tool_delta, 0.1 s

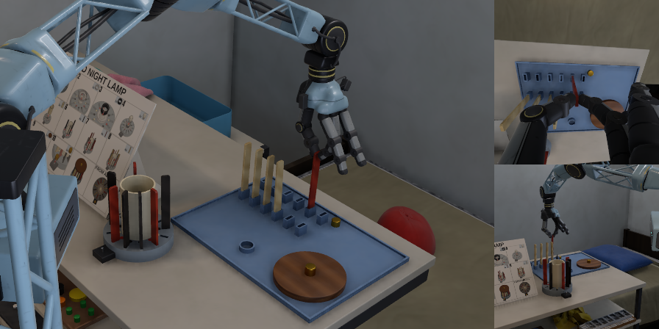R 211 863 1558, 6 100 -7, 67 -9 -74, 0, tips 0 -12 176, 30 103 173, 0 11 178, -30 100 174. Base. Camera 1053, 3 51 86, 100 -5 0

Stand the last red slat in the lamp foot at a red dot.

R500502470t500514494i500504497m500478489r500497502
